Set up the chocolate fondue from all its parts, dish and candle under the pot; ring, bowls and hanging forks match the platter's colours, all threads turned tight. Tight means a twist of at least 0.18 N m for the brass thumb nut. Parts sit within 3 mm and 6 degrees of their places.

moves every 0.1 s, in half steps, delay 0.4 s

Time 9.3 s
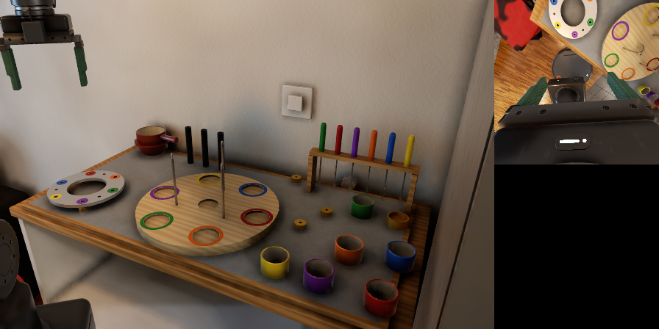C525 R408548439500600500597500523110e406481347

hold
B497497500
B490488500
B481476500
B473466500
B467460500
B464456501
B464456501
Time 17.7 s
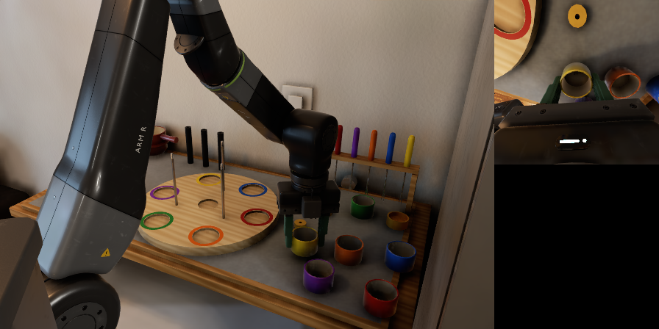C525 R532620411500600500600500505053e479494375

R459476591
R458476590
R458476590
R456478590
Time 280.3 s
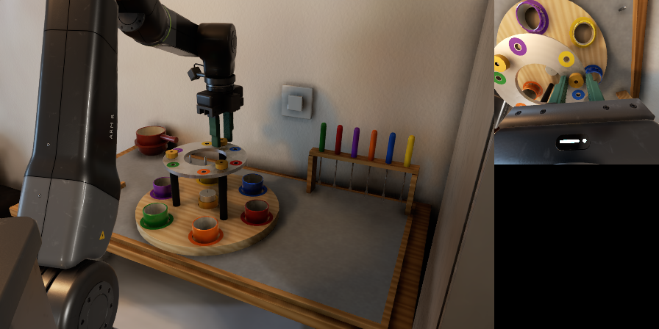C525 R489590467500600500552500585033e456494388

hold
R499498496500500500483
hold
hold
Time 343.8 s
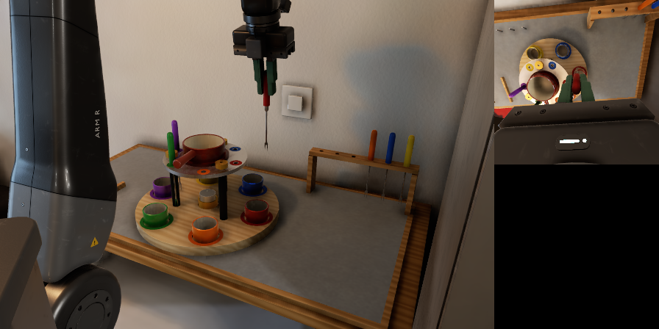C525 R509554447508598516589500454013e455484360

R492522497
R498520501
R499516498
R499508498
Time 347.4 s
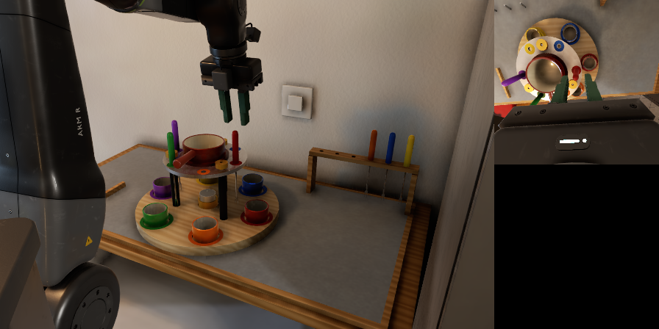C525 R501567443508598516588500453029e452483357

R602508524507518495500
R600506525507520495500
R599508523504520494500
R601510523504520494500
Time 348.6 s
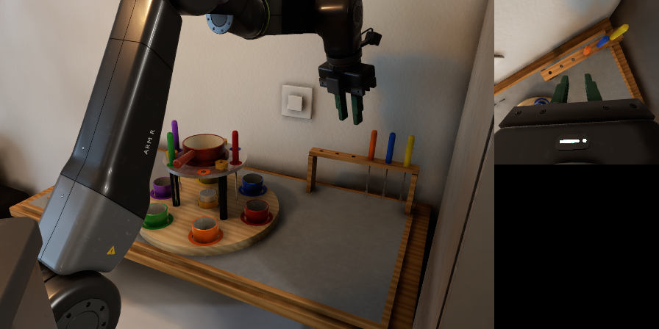C525 R564573458524595519562500421029e481499385

hold
hold
hold
R497514499
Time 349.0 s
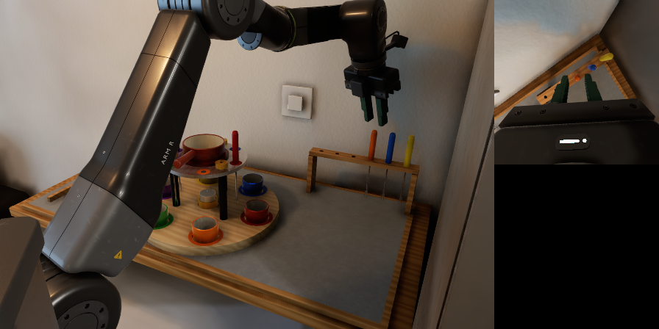C525 R578575462528594519554500416029e491507391

R497534499
R497552497
R497560497
R497554499
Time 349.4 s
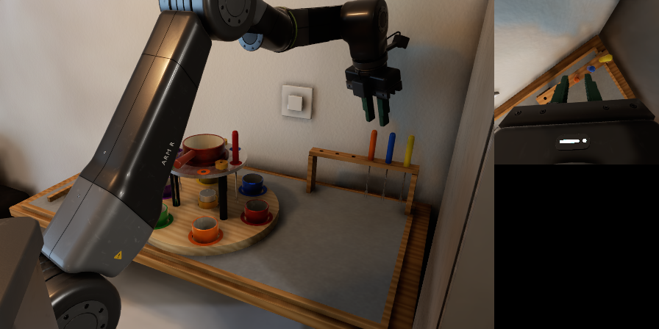C525 R578576462528594519554500416029e491507392

R499538498
R499518496
R499504496
hold
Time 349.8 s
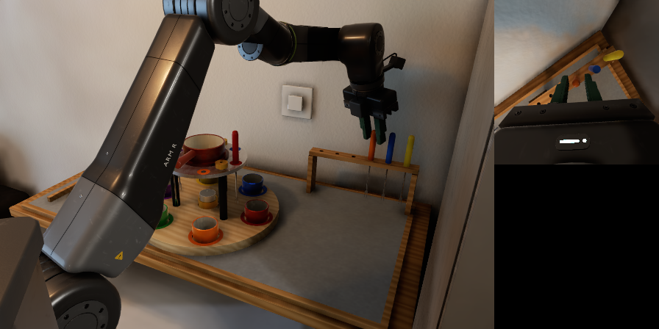C525 R578588462528594519554500416029e492509393

hold
R497498499499500498479
hold
hold
hold
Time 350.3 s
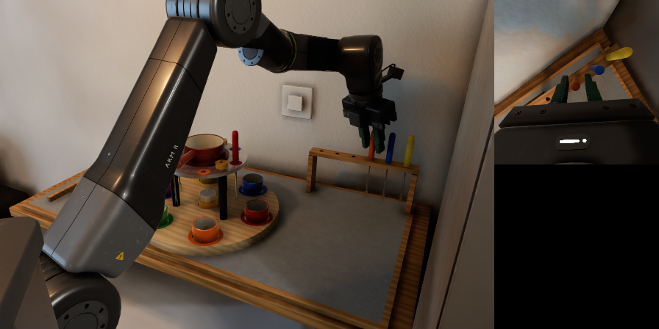C525 R578591461528594519554500416029e492510394

hold
hold
hold
R499498498500500500504
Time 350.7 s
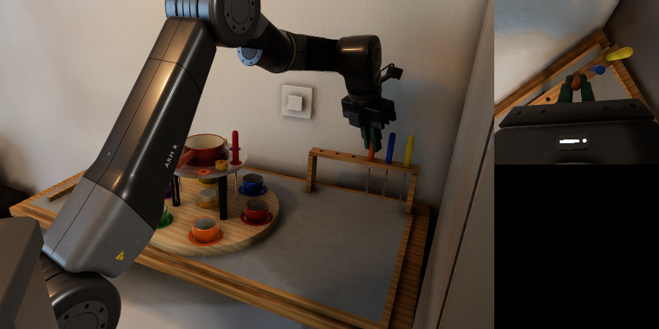C525 R578591462529594518554500416013e492510394

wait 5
R499482496
R499460496
R499428498
R497404499
R497392497
R494394496
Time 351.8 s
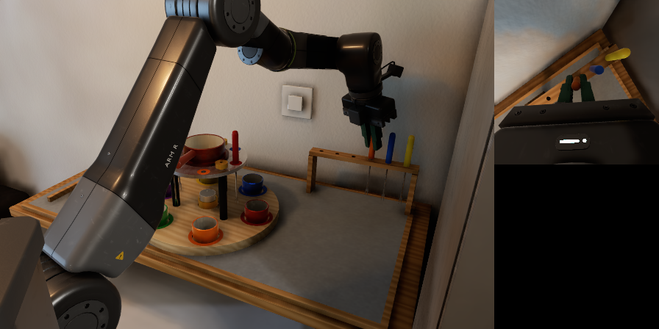C525 R578589462529594518554500416013e492509393

R479402491
R456414485
R431430478
R414444472
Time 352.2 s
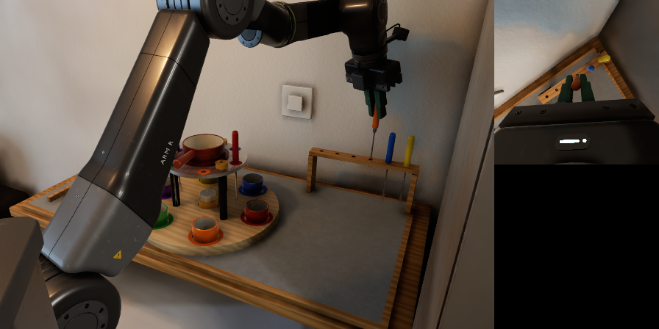C525 R577568461529594518554500416013e490507391

R404454469
R401460468
R401464468
R401466466
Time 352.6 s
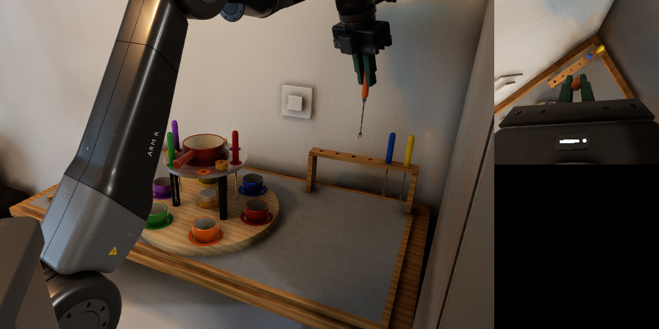C525 R566551458529594518554500416013e483500386

R399468467
R399470467
R400474469
R400478469501500502500
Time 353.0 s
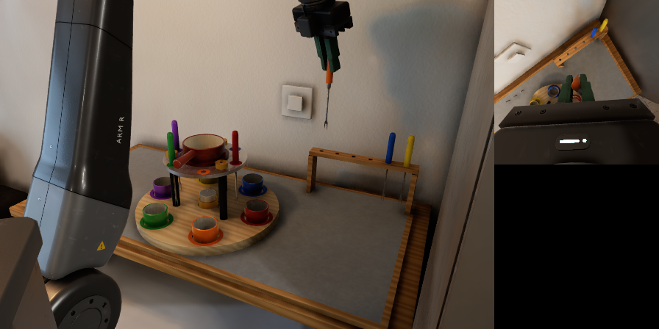C525 R545542451529594519554500416013e468489373

R397486467
R394494466
R397510467
R401526468
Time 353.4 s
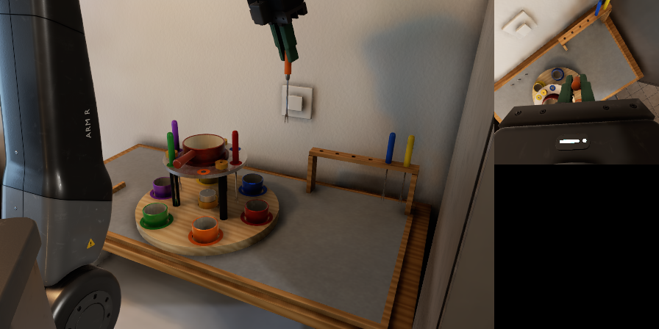C525 R522536444529594519554500416013e455484358

R409544471
R419560474
R439572481
R459572488
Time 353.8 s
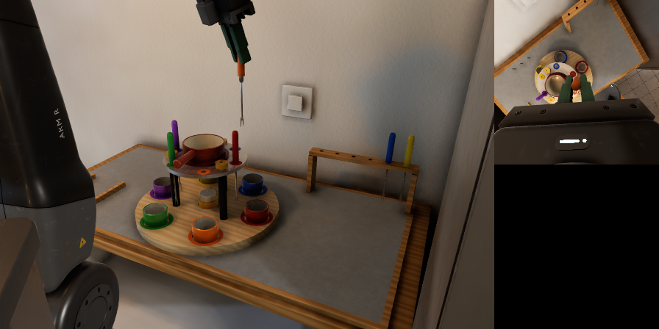C525 R499537437529594519554500416013e447481343

R479556495
R493536498
R500522500
R500514500
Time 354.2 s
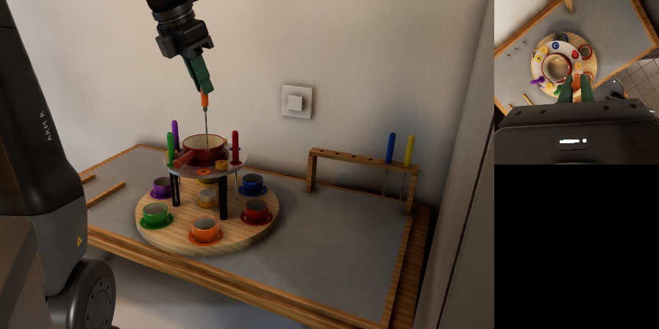C525 R483551432529594519554500416013e445481333

R499508498
hold
hold
hold
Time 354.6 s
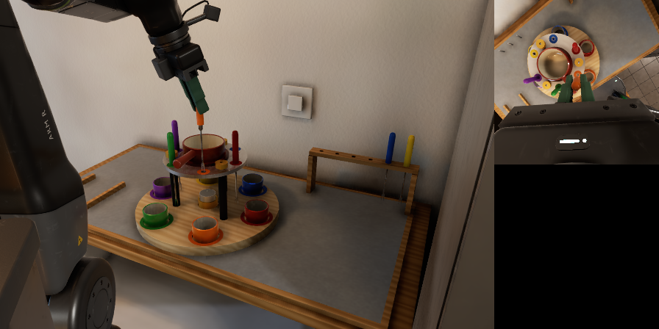C525 R482559432528594519554500416013e445481334

hold
R501500502
hold
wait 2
R500514500
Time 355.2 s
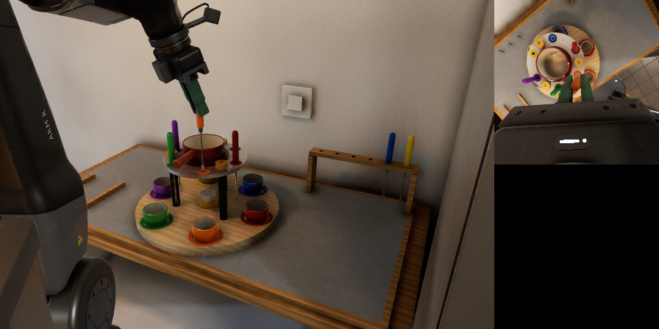C525 R482559432528594519554500416013e445481334

R500534500
R500560500
R497578499
R497582499
R499574498
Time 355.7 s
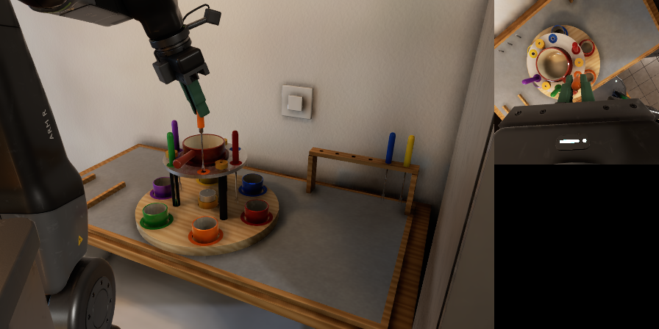C525 R482560432528594519554500416013e445481335

R499552498
R499528498
R499512498
hold
